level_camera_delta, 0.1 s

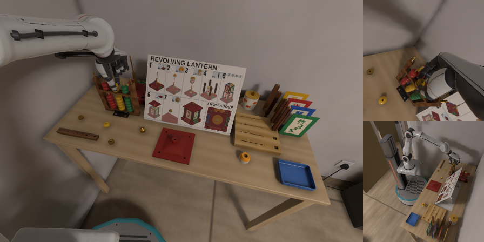R -280 448 597, 1 100 0, -23 0 97, 19, tips 21 46 176, 34 86 178, 9 85 177, -14 57 87, -30 57 78. Camera 622, 2 75 66, 100 -3 0

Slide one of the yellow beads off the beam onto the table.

R500492501500500500485t502516495i498489497m500492497r499501497l500501498
